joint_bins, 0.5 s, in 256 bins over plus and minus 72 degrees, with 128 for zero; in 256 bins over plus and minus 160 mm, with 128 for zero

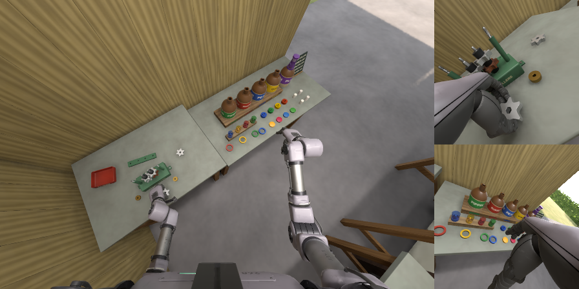R joints 5 15 100 13 -68 3, 514 -351 219, 0 0 -100, 100 0 0, 96, tips 15 -12 123, 26 105 124, 5 106 125, -16 106 122, -40 102 103. L joints -29 0 87 -39 -33 63, 263 320 24, 0 0 -100, -82 -57 0, 39, tips 15 -20 124, 23 -74 126, 5 -75 126, -13 -67 122, -32 -68 109. Torso joints 706. Base. Camera 216 0 954, 36 0 -93, 0 -100 0

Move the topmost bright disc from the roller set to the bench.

128 128 128 128 128 128 255 128 128 128 128 128 128 128 128 128 128 128 128 128 128 128 129 128 125 126 130 130 68 126 140 130 129 123 129 128 124 129 128 128 128 128 128 128 128 128 128 128
